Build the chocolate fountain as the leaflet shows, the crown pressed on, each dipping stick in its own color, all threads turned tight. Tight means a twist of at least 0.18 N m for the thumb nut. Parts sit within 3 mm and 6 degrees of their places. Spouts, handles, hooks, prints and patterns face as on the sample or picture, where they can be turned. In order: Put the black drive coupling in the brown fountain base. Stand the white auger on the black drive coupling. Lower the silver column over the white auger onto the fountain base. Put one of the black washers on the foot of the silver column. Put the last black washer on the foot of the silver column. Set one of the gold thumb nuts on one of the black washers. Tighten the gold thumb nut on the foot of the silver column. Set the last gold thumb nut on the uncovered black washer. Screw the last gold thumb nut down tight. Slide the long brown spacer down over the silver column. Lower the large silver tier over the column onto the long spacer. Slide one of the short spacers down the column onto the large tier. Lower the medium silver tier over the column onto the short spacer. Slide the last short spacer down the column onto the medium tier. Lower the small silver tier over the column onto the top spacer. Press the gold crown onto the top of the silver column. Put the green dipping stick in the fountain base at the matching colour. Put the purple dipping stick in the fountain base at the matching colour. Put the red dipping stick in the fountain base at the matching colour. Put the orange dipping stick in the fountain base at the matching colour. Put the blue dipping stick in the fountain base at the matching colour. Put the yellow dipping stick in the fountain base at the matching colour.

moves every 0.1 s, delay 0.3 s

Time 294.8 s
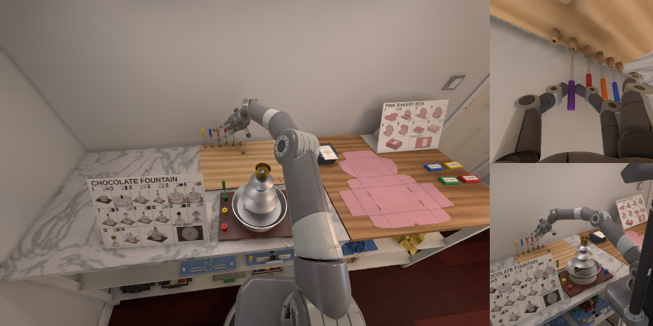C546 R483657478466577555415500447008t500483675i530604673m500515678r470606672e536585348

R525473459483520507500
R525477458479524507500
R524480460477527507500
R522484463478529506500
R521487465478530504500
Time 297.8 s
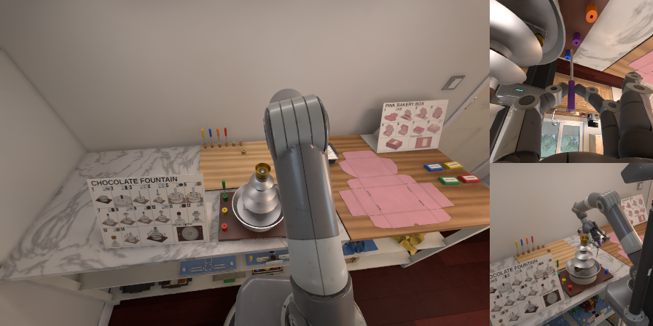C546 R551644366522577440592505540008t500484675i530604673m500515678r470603673e521548319

R500509500
R500506500
R500504500
hold
hold
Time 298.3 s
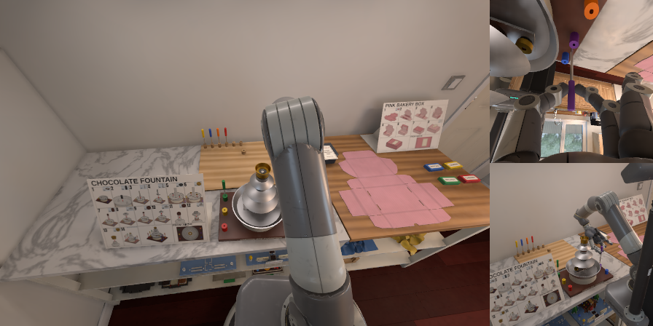C546 R553653362523576439592503538008t500484675i530604673m500515678r470603673e521550321

hold
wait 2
R500501499501500498500
R499502499502500496500
R499502500501500497500
R500503500
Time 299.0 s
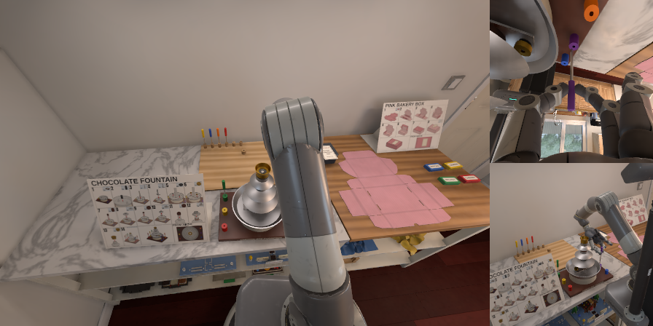C546 R553654362523576439592502538008t500484675i530604673m500515678r470603673e520550321

R500505500500500499500
R500505500
R500504500
R500504500
hold
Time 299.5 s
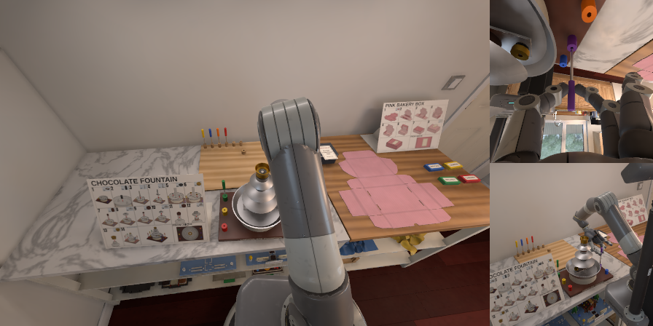C546 R552656362526576440592498538008t500484675i530604673m500515678r470603673e519551321

hold
hold
R501503500
R501506500
R500510500
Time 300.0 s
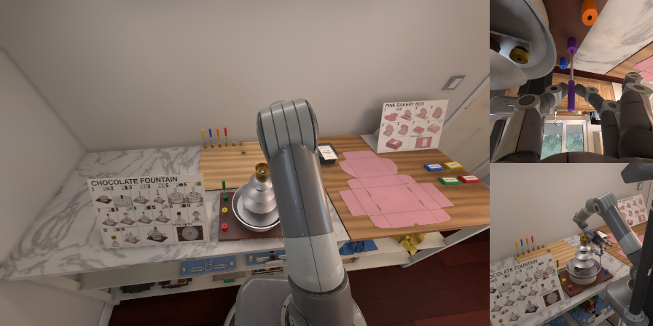C546 R552657362527576441592498538008t500484675i530604673m500515678r470603673e519551321

R500512500
R500511500
R500508500
R500505499
R500503499
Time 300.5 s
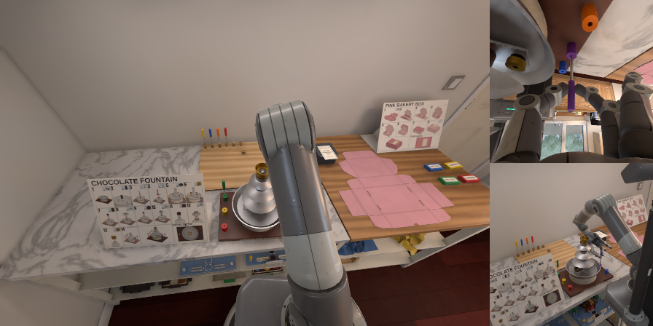C546 R553662362527576440592498538008t500484675i530604673m500515678r470603673e518553323

R500501500
hold
hold
hold
Rt500504499i500502499m500492497r500502499
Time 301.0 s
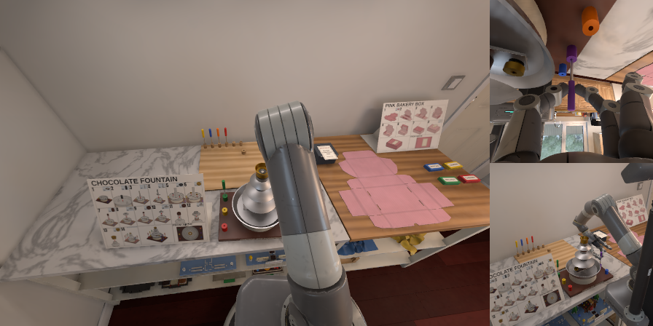C546 R553664362527576441592497538008t500484675i530604673m500515678r470603673e518554324

Rt500501500i500501500m500499500r500501500
Rt500498500m500501500
Rt500497500m500503500
R499498502t500496500i500499501m500503500r500499501
R498495504t500493500i500506496m500507500r500506496
R497492506i500513491r500513491
R496488509i500511492m500504500r500511492
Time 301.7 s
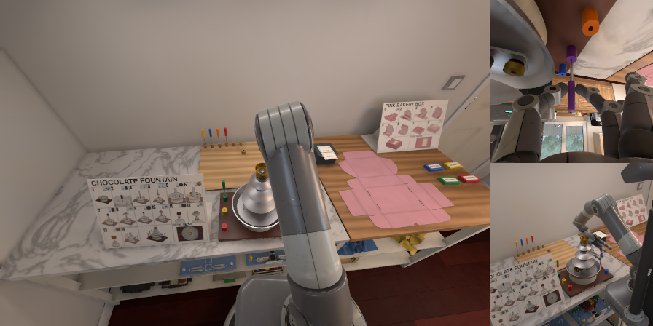C546 R553664362526576441592498538013t500481676i530604673m500517678r470604673e518554324

R494481515i500510492r500511492
R491477520500500501500i500509492r500510492
R486478526500497503500t500499500i500509493r500509493
R481480532501494506500
R476484536502488512500i500503497
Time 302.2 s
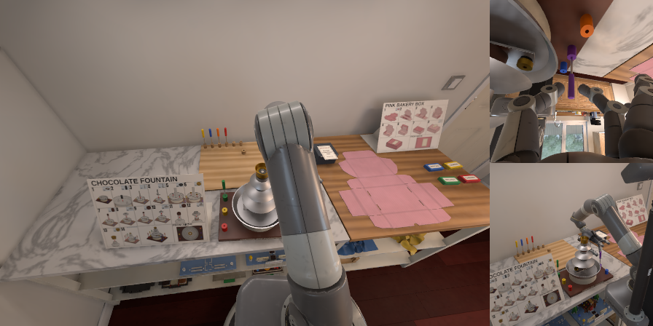C546 R550656368526576441592498538025t500475676i530616664m500523678r470617663e518554324

R474488538503482517500i500501499r500503497
R474491536504477520500
R475493534506474522500
R477494531507472522500
R480494529508471520500
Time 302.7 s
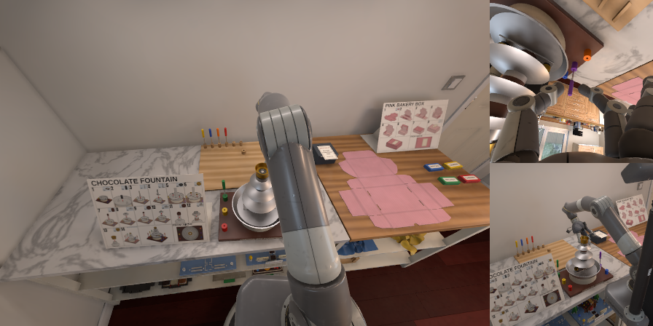C546 R538647387522583449580514558026t500474676i530624657m500523678r470622659e519558328

R481495527509470519500
R481496525510470518500
R482497524511469516500
R483497523511468514500
R483498523512468513500
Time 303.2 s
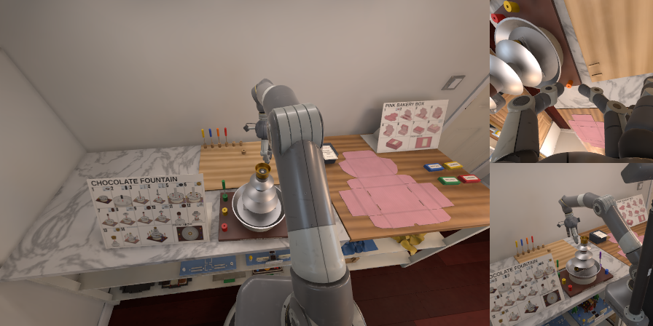C546 R525645404510595470528526592026t500474676i530625657m500523678r470622659e525557329

R483498523514468512500
R483498522515468510500
R483498521515468508500
R483499522516468507500
R484500522517468506500
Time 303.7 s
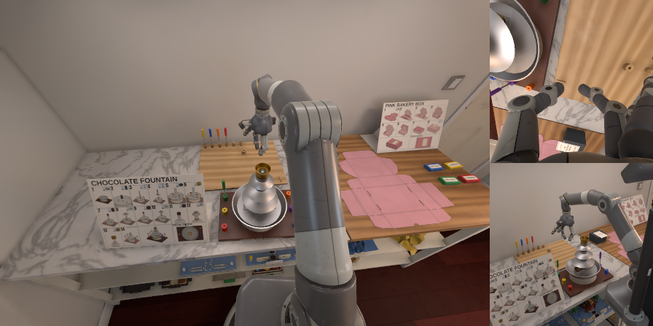C546 R515643417497600494464504593026t500474676i530625657m500523678r470622659e530553326

R484499522518468503500
R483500523519468502500
R481500524519469501500
R482501524520470499500
R480501525521470497500
